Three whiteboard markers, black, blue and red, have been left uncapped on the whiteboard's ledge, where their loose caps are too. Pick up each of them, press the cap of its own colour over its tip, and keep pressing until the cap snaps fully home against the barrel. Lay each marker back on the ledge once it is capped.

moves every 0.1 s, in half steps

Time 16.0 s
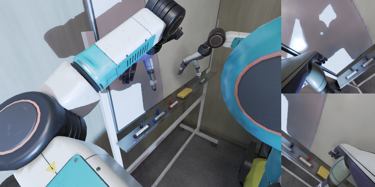C528 R565567425500600500428500569093t515490622i521603619m504605623r487605619l472601598e654534371 L498545355500600500573500431093t515510622i521397619m504395623r487394619l472398598e462533287

hold
Rm500499500
Ri498500500m500485501r500493502l500498501
Ri496500500m500461494r500464501l501481507
Ri495500500m501442477r501442485l504457503
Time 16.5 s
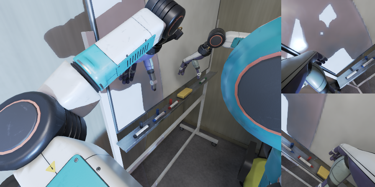C528 R565567425500600500428500569086t515490622i519603619m504579622r487584623l472591603e654534371 L498545355500600500573500431093t515510622i521397619m504395623r487394619l472398598e462533287

Rm502448466r503438464l509439482
Rm502470470r504461461l509451468
Ri499500500m501489483r503483471
Rm501497493r501496487l503492484
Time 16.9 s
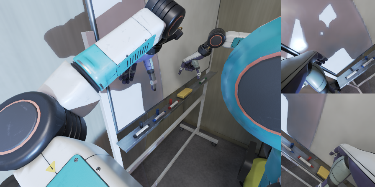C528 R565567425500600500428500569065t515490622i516603619m506538589r491533584l480534578e654534371 L498545355500600500572500431093t515510622i521397619m504395623r487394619l472398598e462533287

Rl502498494
Rr500500498 Lm500501500
Rl501500498 Li498500500m500515501r500508502l500502501
Li496500500m500539494r500536501l501519507
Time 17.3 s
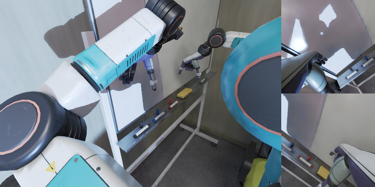C528 R565567425500600500428500569065t515490622i516603619m506537587r491532579l481532571e654534371 L498545355500600500573500431093t515510622i520397619m504403624r487399621l472400599e462533287

Li495500500m501558477r501558485l504543503
Lm502552466r503561465l509561482
Lm502530470r504539462l509549468
Li499500500r503517471
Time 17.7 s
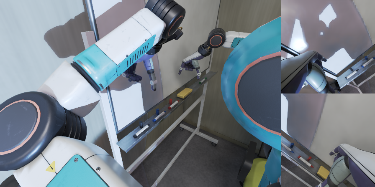C528 R565567425500600500428500569065t515490622i516603619m506537587r491532579l481532571e654534371 L498545355500600500573500431066t515510622i516397619m506462591r491466588l480464582e462533287

Lm501503493r501503489l503508484
Lr500501495l502502494
R501496498 L501496498r500501497
R501486498e501498503 L501486498e501488498
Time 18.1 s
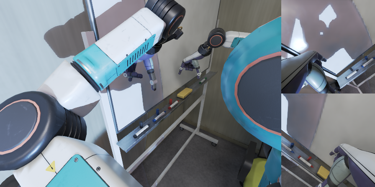C528 R565567425500600500428500569065t515490622i516603619m506537587r491532579l481532571e654534371 L498544355500600500573500431065t515510622i516397619m507464587r491468580l482468572e462533287

R501474498e502490505 L501474498l500500499e504476497
R501464498e502478505 L503464499e504466497
R501456498e501466503 L501456498e505460498
R500448500e500458500 L501448498e505458498
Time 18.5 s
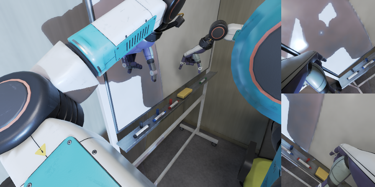C528 R565558425500600500428500569065t515490622i516603619m506537587r491532579l481532571e654529372 L498535355500600500572500431065t515510622i516397619m507464587r491469579l481468571e463525286

R500450500e498456499 L501450498e505458498
R500456500e501458498 L500458500e505462498
R500462500e501462498 L500464500e503466499
R500462500e501462498 L500462500e503466499
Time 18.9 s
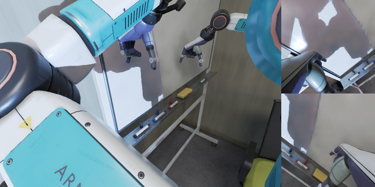C528 R565549425500600500428500569065t515490622i516603619m506537587r491532579l481532571e654520372 L498526355500600500572500431065t515510622i516397619m507464587r491469579l481468571e464517286

R500462500e501462498 L501460498e503464499
R501464498e503464499 L501462498e503466499
R501460498e501462498 L500462500e503464499
R500460500e501462498 L500464500e503464499
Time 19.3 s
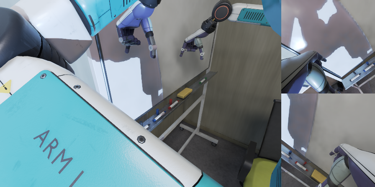C528 R565540425500600500428500569065t515490622i516603619m506537587r491532579l481532571e654511372 L498517355500600500573500431065t515510622i516397619m507464587r491469579l481468571e465509285

R500464500e500462500 L500464500e501466498
R500464500e500462500 L500462500e501464498
R500460500e501460498 L501460498e501462498
R501462498e501460498 L501462498e501464498
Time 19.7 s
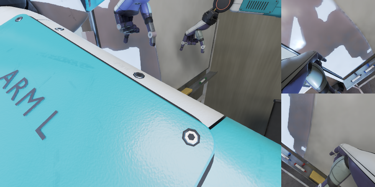C528 R565533425500600500428500569065t515490622i516603619m506537587r491532579l481532571e654503372 L498510355500600500573500431065t515510622i516397619m507464587r491469579l481468571e465501285

R501462498e501460498 L500462500e503464499
R501464498e500464500 L500464500e500466500
R501460498e500462500 L501460498e500464500
R500462500e502462501 L503462499e500462500
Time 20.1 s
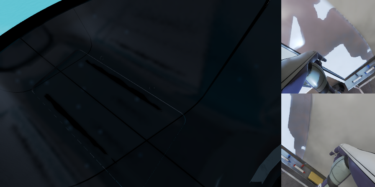C528 R565524425500600500428500569065t515490622i516603619m506537587r491532579l481532571e654494372 L498501355500600500572500431065t515510622i516397619m507464587r491469579l481468571e466493285

R500468500e502468501 L500470500e498466499
R501480498e504478502 L500480500e498476499
R501492498e502492501
hold
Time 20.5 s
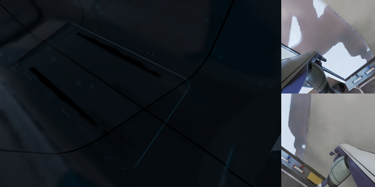C528 R565520425500600500428500569065t515490622i516603619m506537587r491532579l481532571e654489372 L498497355500600500572500431065t515510622i516397619m507464587r491469579l481468571e465488285

R500498500
hold
hold
hold
R501502498
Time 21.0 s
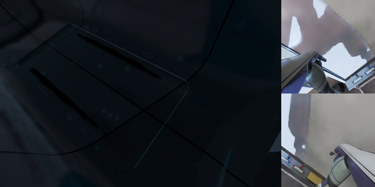C528 R565520425500600500428500569065t515490622i516603619m506537587r491532579l481532571e654489372 L498497355500600500572500431065t515510622i516397619m507464587r491469579l481468571e465488285

R504508496499502497500 L500498500
R512518490500502496500
R518530482499502493500 L501498498
R522538475499504493500e511550505
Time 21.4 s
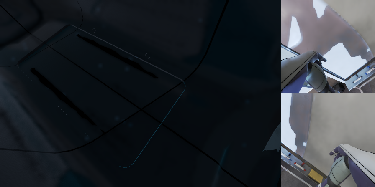C528 R567524423503600499429503570065t515490622i516603619m506537587r491532579l481532571e656493372 L498497355500600500572500431065t515510622i516397619m507464587r491469579l481468571e466488285

R514544473500504491500e507556508
R502546470501502489500e502556510 L497500501
R488544465504500488500e486582520
R480536459507500490500e477582529
